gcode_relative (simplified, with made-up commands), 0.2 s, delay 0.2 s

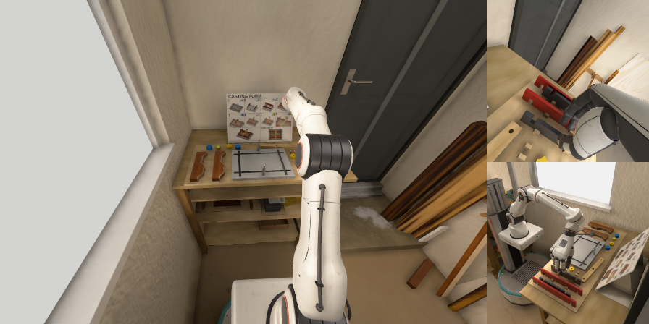R 733 -224 94, 0 0 -100, 1 -100 0, 18, tips 21 46 177, 34 86 178, 9 87 178, -14 57 94, -30 55 85. Camera 27 152 601, 76 -3 -65, -4 -100 0

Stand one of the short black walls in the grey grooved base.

G91 G1 X-0.4 Y-0.2 Z-13.8 A0.0 B0.0 C0.0 S18.1
